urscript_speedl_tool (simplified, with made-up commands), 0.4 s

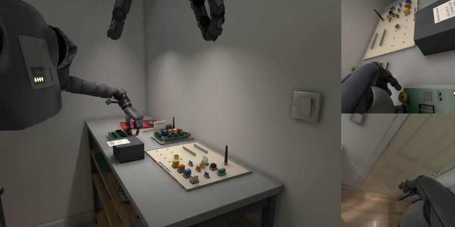R -9 -40 304, 0 100 0, 100 0 6, 96, tips 15 -12 123, 21 106 124, 4 106 125, -13 107 122, -28 104 102. L -196 360 1178, -1 100 0, -85 0 52, 16, tips 15 -25 125, 16 -68 125, 6 -43 74, -10 -40 66, -21 -39 59. Base. Camera 414, 0 21 98, 100 0 0

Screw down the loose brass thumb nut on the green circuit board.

right: speedl(in_tool([0.000, 0.000, 0.000, 0.00, 0.00, 0.00]), a=5)
right: rq_move(0)
right: set_thumb([0.000, 0.000, 0.000])
right: set_index([0.000, 0.000, 0.000])
right: set_middle([0.000, 0.000, 0.000])
right: set_ring([0.000, 0.000, 0.000])
right: set_little([0.000, 0.000, 0.000])
left: speedl(in_tool([0.000, 0.002, -0.002, 0.00, 0.00, -1.88]), a=5)
left: rq_move(214)
left: set_thumb([0.000, 0.000, 0.000])
left: set_index([0.000, 0.000, 0.000])
left: set_middle([0.000, 0.000, 0.000])
left: set_ring([0.000, 0.000, 0.000])
left: set_little([0.000, 0.000, 0.000])
set_base([0.000, 0.000, 0.000])
